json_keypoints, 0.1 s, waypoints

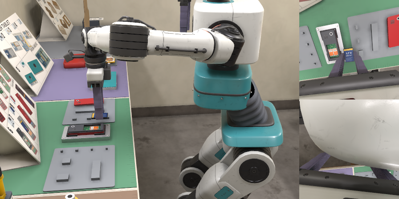R 185 -105 1060, 0 0 -100, 0 100 0, 128. L 438 206 851, 0 0 -100, 23 -97 0, 33. Base. Camera 88 1206 1371, 16 -90 -41, -99 -17 -1
{"right": {"points": [184.8, -105.0, 1179.6, 184.8, -178.9, 1059.5, 184.8, -30.9, 1059.6]}, "left": {"points": [437.5, 206.6, 970.5, 444.0, 180.5, 850.6, 431.9, 232.4, 850.5]}, "base": [0.0, 0.0, 0.000]}

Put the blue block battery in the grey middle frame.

{"right": {"points": [184.8, -104.4, 1179.4, 184.9, -178.5, 1059.4, 184.8, -30.5, 1059.3]}, "left": {"points": [440.3, 230.7, 973.6, 445.4, 205.5, 853.6, 435.3, 255.8, 853.6]}}
